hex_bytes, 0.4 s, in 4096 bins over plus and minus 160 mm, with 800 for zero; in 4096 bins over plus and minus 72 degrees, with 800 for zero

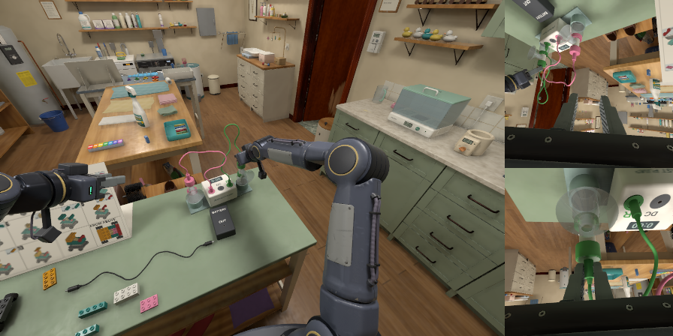R -45 515 684, -39 68 61, -84 1 -55, 12. L -354 341 371, 18 56 81, -98 0 21, 31. Base. Camera 692, 0 63 77, 100 0 0

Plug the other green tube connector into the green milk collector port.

7F38037EC800800800FF88037FB7F7800800800B8F800800800
